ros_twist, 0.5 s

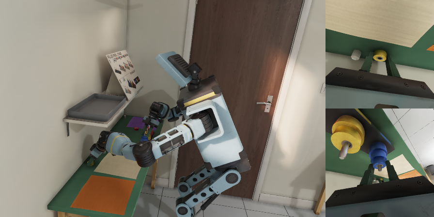R 414 -64 95, 27 42 -87, -85 53 -1, 34. L 676 239 19, 50 -3 -87, 5 100 0, 35. Base. Camera 162 1384 804, 10 -94 -33, -99 -13 9

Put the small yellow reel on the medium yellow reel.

right_twist: {linear: {x: 0.000, y: 0.000, z: 0.000}, angular: {x: 0.00, y: 0.00, z: 0.00}}
right_gripper: {position: 0.054}
left_twist: {linear: {x: 0.000, y: 0.000, z: 0.000}, angular: {x: 0.00, y: 0.00, z: 0.00}}
left_gripper: {position: 0.030}
cmd_vel: {linear: {x: 0.000, y: 0.000}, angular: {z: 0.000}}
